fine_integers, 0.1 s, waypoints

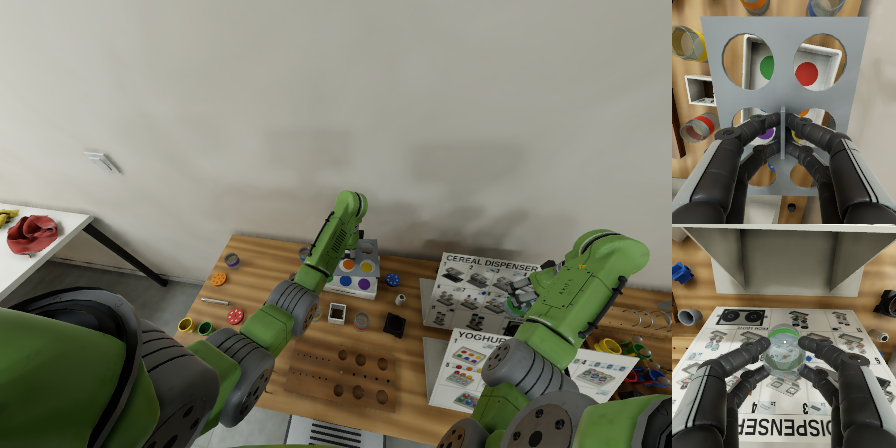R 431 -479 250, 0 0 -100, -5 100 0, 30, tips 19 -22 146, 18 24 147, -18 24 147, -18 -24 147. L 558 41 169, 0 1 -100, 100 9 0, 0, tips 18 6 146, 18 -9 146, -18 -9 146, -18 7 146. Base. Camera 111 9 876, 63 10 -77, 16 -99 0
43096,-47934,25027,-783,31403,-42,2961,1890,-2200,14611,1842,2361,14664,-1842,2356,14670,-1842,-2394,14692,55813,4144,16919,-21102,-23180,-26,0,1844,631,14595,1842,-908,14623,-1842,-851,14609,-1842,700,14585,0,0,0

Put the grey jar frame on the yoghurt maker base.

43050,-47786,25128,-774,31396,41,1539,1858,-1191,14300,1842,560,14061,-1842,458,13969,-1842,-494,14087,55834,3915,15985,-21145,-23252,-17,0,1842,-637,13931,1842,1075,13656,-1842,1053,13659,-1842,-1144,13627,11,56,0
